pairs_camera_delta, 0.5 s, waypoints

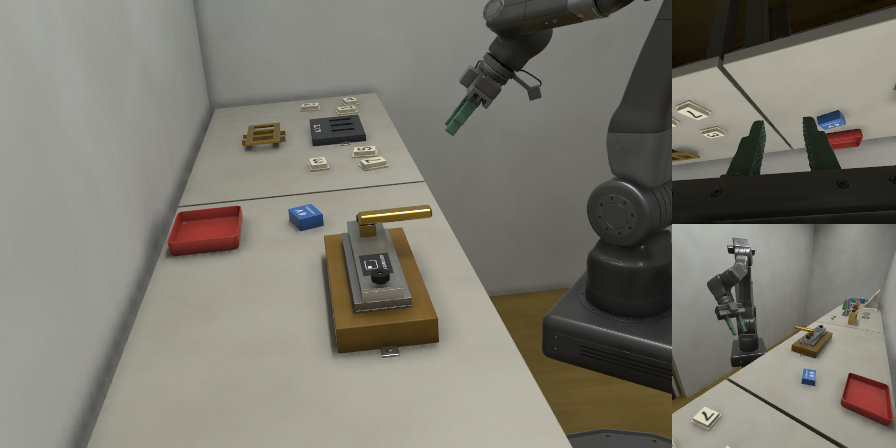R 232 -197 1430, -55 73 40, -14 39 -91, 36. Base. Camera 1394, -9 -92 -39

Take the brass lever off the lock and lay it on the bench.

position x=-85 y=+29 z=-51 rotation rx=+29.5 ry=-43.6 rz=-28.5
